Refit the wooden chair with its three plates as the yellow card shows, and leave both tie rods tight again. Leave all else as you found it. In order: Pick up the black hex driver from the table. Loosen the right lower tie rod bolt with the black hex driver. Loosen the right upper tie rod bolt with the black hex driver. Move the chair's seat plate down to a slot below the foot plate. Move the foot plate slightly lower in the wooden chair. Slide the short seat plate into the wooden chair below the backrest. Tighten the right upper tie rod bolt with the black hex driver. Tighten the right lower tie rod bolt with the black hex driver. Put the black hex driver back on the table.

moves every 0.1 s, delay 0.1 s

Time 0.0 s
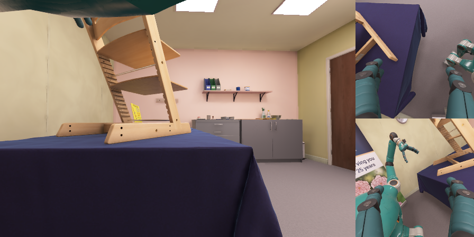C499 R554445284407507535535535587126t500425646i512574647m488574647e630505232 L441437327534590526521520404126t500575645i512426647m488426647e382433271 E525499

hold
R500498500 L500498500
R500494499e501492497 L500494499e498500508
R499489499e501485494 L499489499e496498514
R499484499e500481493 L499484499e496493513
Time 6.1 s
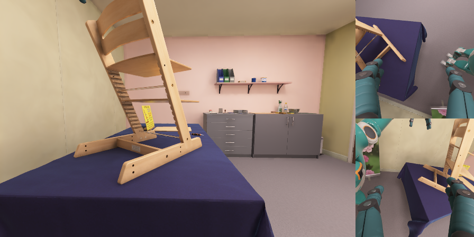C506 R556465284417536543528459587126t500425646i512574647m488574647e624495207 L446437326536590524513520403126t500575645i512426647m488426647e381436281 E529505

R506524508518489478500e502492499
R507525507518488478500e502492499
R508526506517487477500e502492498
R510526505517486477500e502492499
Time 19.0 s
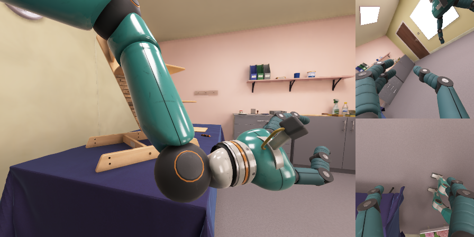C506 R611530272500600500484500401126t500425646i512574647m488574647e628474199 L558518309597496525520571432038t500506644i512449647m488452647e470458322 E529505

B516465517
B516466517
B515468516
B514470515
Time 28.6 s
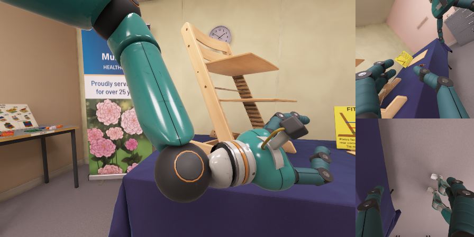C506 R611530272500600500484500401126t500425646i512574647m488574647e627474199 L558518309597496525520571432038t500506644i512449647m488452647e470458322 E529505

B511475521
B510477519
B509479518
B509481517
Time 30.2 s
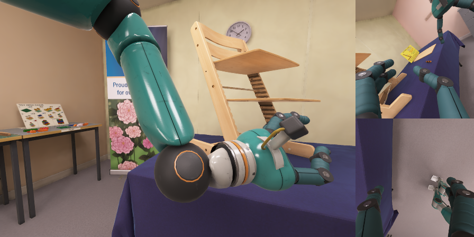C506 R611530272500600500484500401126t500425646i512574647m488574647e628474199 L558518309597496525520570432038t500506644i512449647m488452647e471458322 E529505

B499491507
B499489508
B499487510
B499486511
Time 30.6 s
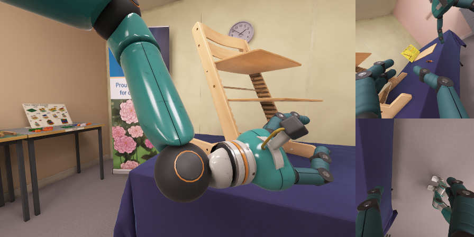C506 R611530272500600500484500401126t500425646i512574647m488574647e628473199 L558518309597496525520570432038t500506644i512449647m488452647e470458322 E529505

B499484513
B498482514
B498480515
B498479516
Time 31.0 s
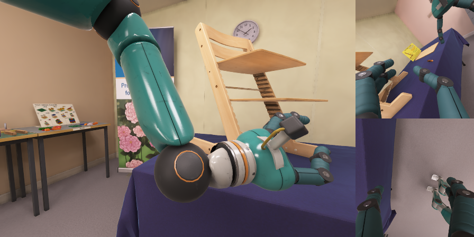C506 R611530272500600500484500401126t500425646i512574647m488574647e628473199 L558518309597496525520570432038t500506644i512449647m488452647e470458322 E529505

B498477518
B498476519
B498474520
B497473521
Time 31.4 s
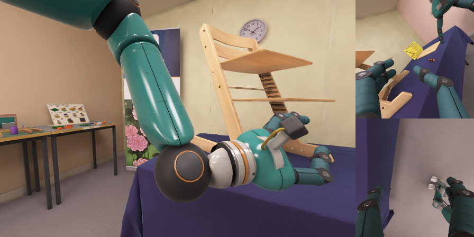C506 R611530272500600500484500401126t500425646i512574647m488574647e628473199 L558518309597496525520571432038t500506644i512449647m488452647e470458322 E529505

B497471523
B497470524
B497468524
B497467525
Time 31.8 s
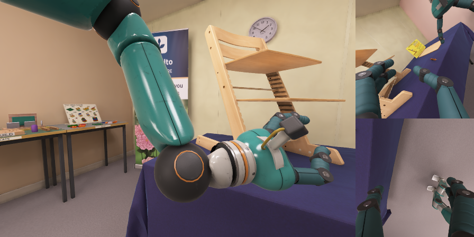C506 R611530272500600500484500401126t500425646i512574647m488574647e628474199 L558518309597496525520571432038t500506644i512449647m488452647e470458322 E529505

B498466526
B497466527
B497465528
B497463529
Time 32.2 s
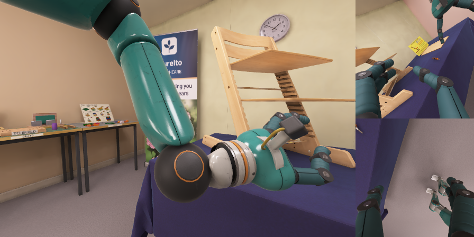C506 R611530272500600500484500401126t500425646i512574647m488574647e627474199 L558518309597496525520571432038t500506644i512449647m488452647e470458322 E529505

B497462529
B497462529
B497461530
B497461531
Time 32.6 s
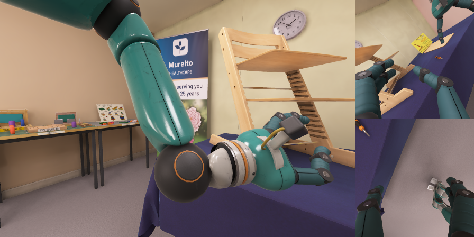C506 R611530272500600500484500401126t500425646i512574647m488574647e627474199 L558518309597496525520571432038t500506644i512449647m488452647e470458322 E529505

B497460531
B496460531
B496460531
B497460531
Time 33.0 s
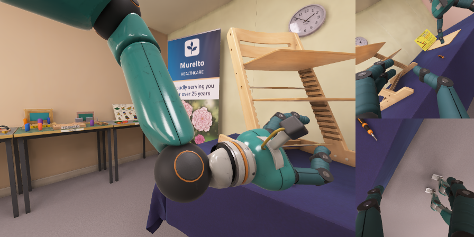C506 R611530272500600500484500401126t500425646i512574647m488574647e627473199 L558518309597496525520571432038t500506644i512449647m488452647e470458322 E529505

B497459531
B497459532
B497459532
B497460531
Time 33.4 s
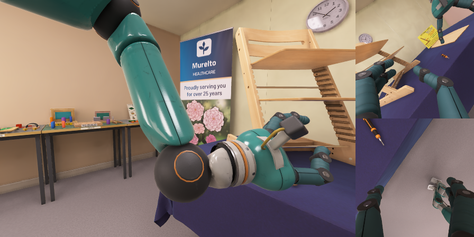C506 R611530272500600500484500401126t500425646i512574647m488574647e627474199 L558518309597496525520571432038t500506644i512449647m488452647e470458322 E529505

B496461531
B496461530
B497461530
B497461530
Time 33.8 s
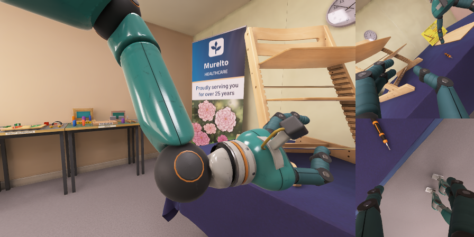C506 R611530272500600500484500401126t500425646i512574647m488574647e628474199 L558518309597496525520571432038t500506644i512449647m488452647e470458322 E529505

B497462530
B497463529
B497464528
B497465527
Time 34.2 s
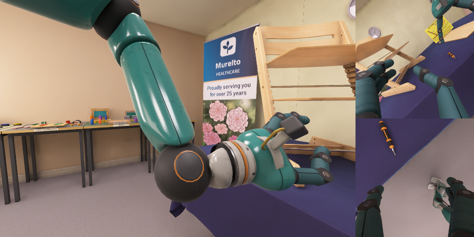C506 R611530272500600500484500401126t500425646i512574647m488574647e627474199 L558518309597496525520571432038t500506644i512449647m488452647e470458322 E529505

B497466526
B497467526
B497468525
B497469524
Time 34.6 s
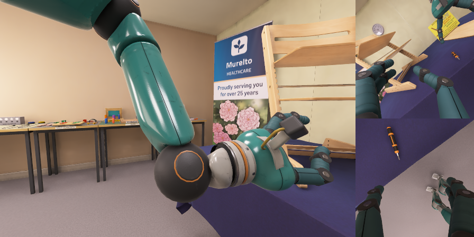C506 R611530272500600500484500401126t500425646i512574647m488574647e627474199 L558518309597496525520571432038t500506644i512449647m488452647e470458322 E529505

B498470523
B498472522
B497474520
B497475519
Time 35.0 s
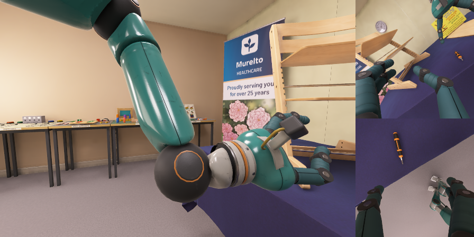C506 R611530272500600500484500401126t500425646i512574647m488574647e627474199 L558518309597496525520571432038t500506644i512449647m488452647e470458322 E529505

B498476518
B498478517
B498480516
B498481515
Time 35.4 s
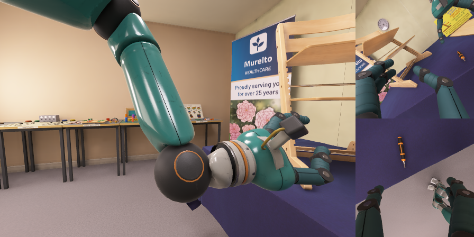C506 R611530272500600500484500401126t500425646i512574647m488574647e627474199 L558518309597496525520571432038t500506644i512449647m488452647e470458322 E529505

B499483513
B499485512
B499487510
B499488509
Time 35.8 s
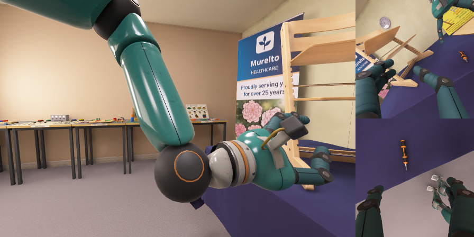C506 R611530272500600500484500401126t500425646i512574647m488574647e627474199 L558518309597496525520571432038t500506644i512449647m488452647e470458322 E529505

B499490508
B499492506
B499495504
B499497503
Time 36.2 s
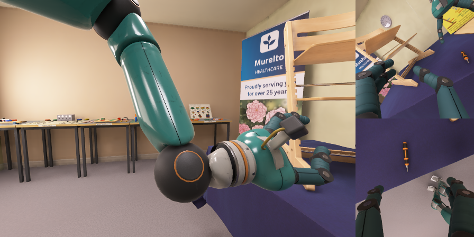C506 R611530272500600500484500401126t500425646i512574647m488574647e627474199 L558518309597496525520571432038t500506644i512449647m488452647e470458322 E529505

hold
hold
hold
E497500
E483501
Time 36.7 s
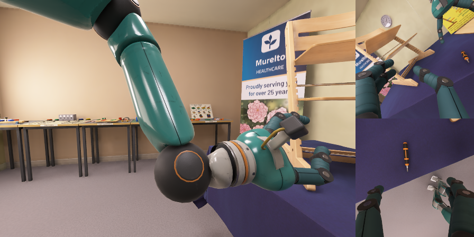C506 R611530272500600500484500401126t500425646i512574647m488574647e628474199 L558518309597496525520571432038t500506644i512449647m488452647e470458322 E529505

E457503
E424506
E393509
E369511
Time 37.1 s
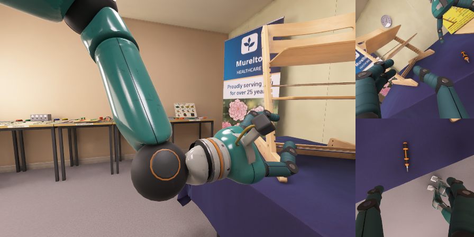C506 R603530289500600500499500400126t500425646i512574647m488574647e630473219 L544518316592496539530571436038t500506644i512449647m488452647e456458316 E520506

E354513
E349513
E354513
E370511
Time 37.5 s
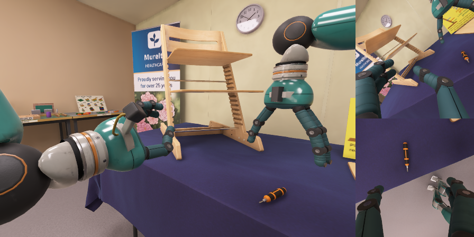C509 R550528335500600500555500417126t500425646i512574647m488574647e612472294 L486517326554496584561571464038t500506644i512449647m488452647e413457276 E486509

E395509
E429506
hold
hold
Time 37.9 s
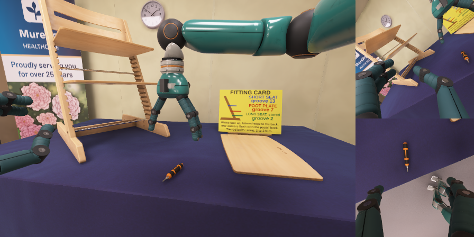C512 R492527346500600500588500453126t500425646i512574647m488574647e566471339 L440516307507496600571571498038t500506644i512449647m488452647e400456228 E458511

hold
hold
hold
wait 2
R500503503t500507500i500493500m500493500
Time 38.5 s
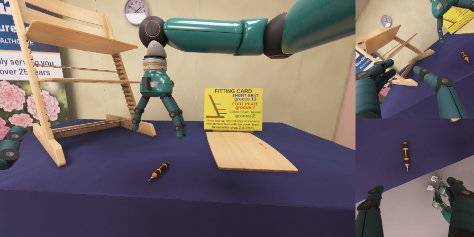C512 R485527345500600500591500458126t500425646i512574647m488574647e560471342 L436515303501496600571571502038t500506644i512449647m488452647e400456223 E454512

R500507508t500512500i500488500m500488500
R500513514t500511500i500489500m500489500
R500517520500501500500t500509499i500490499m500490499
R499519522t500507500i500490500m500490500
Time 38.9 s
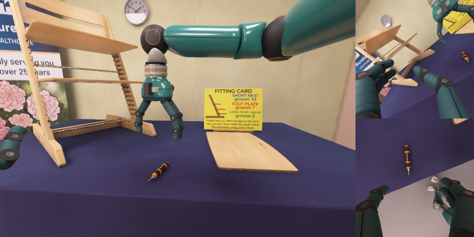C512 R485531350500600500591499458109t500436646i512562647m488562647e560472342 L436516303501496600571571502038t500506644i512449647m488452647e400456223 E454512

R499518521t500506500i500496500m500496500
R500513516t500506500i500495500m500495500
R500509510500501501500t500499500
Rt500511501i500486500m500486500
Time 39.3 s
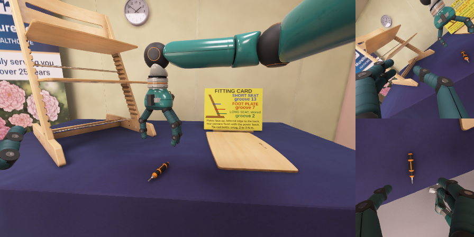C512 R484538358500600499590500457094t500444646i512555647m488555647e558476342 L436516303501496600571571502038t500506644i512449647m488452647e400456223 E454512

R500501501t500502500i500499500m500499500
Rt500508500i500494500m500494500
Rt500497499i500505500m500505500
R500501500t500500499i500496500m500496500
R500504500t500507500i500489500m500489500
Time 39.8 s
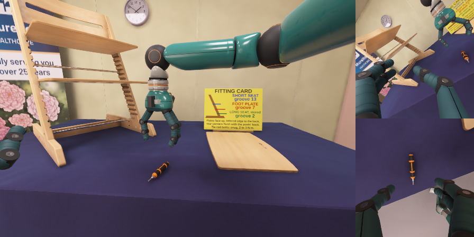C512 R484539358500600499590500457082t500449646i512549647m488549647e558476342 L436515303501496600571571502038t500506644i512449647m488452647e400456223 E454512

R499509500t500513500i500489500m500489500
R497517500t500512500i500490500m500490500
R496525500t500508500
R496531499t500504500
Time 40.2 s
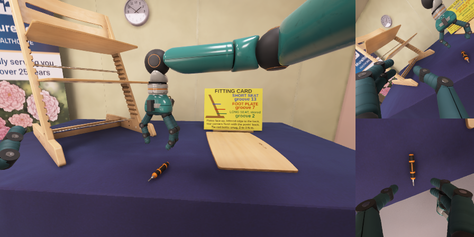C512 R484543358500600500590500457064t500458646i512539647m488539647e557478342 L436515303501496600571571502038t500506644i512449647m488452647e400456223 E454512

R495533500501499500500i500498499m500498499
R496531499t500509499i500492499m500492499
R497525499t500504499i500497499m500497499
R499517500t500500499i500501500m500501500
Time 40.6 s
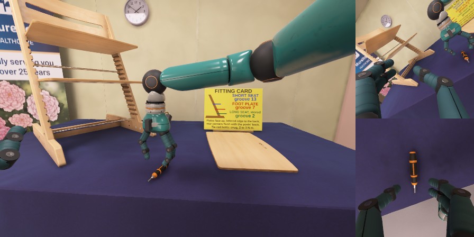C512 R482557358500600500591500458055t500463646i512535646m488535646e554485342 L436516303501496600571571502038t500506644i512449647m488452647e400456223 E454512

R500510500t500497500
R500505500
hold
hold
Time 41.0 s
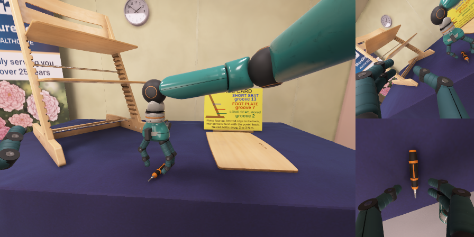C512 R482562358500600500591500458055t500464645i512535646m488535646e554488341 L436515303501496600571571502038t500506644i512449647m488452647e400456223 E454512

hold
R500502500t500505500i500495500m500495500
R500504500i500490500m500491500
R500507500i500495500m500495500
R500509500t500505500i500495500m500495500
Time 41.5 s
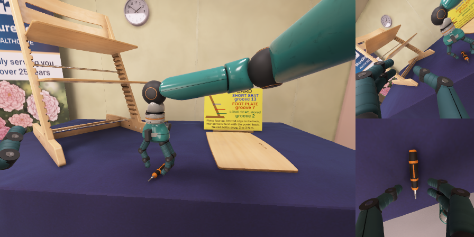C512 R482563358500600500591500458049t500466645i512532646m488533646e553488341 L436515303501496600571571502038t500506644i512449647m488452647e400456223 E454512

R499510500t500505500i500497500m500496500
R499509500500501500500t500502500i500500501m500500501
R500507500t500507498i500494499m500494499
R500505500t500502500i500498500m500498500
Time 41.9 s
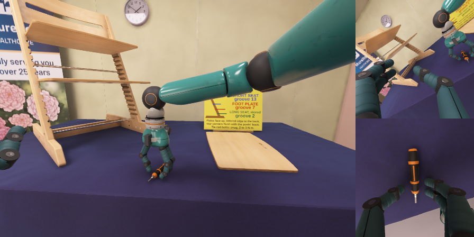C512 R481567358500600500590500457039t500471645i512528647m488528647e553491341 L436516303501496600571571502038t500506644i512449647m488452647e400456223 E454512

Rt500507499i500494499m500494499
Rt500499501i500501500m500501500
Rt500498501
hold
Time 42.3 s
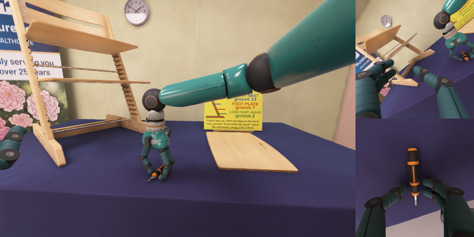C512 R481568358500600500590500457031t500476645i512524646m488524646e552491341 L436515303501496600571571502038t500506644i512449647m488452647e400456223 E454512

hold
hold
Rt500505500i500496501m500496501
hold
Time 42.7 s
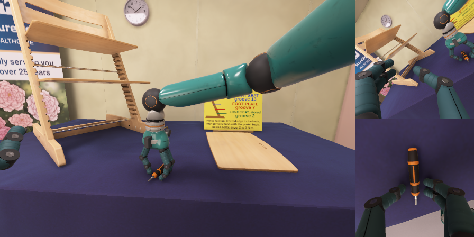C512 R481568358500600500590500457036t500473646i512526646m488526646e552491341 L436516303501496600571571502038t500506644i512449647m488452647e400456223 E454512

Rt500505500i500496500m500496500
R500501500t500505500i500494500m500494500
Rt500505500i500494500m500494500
Rt500505500i500494500m500494500
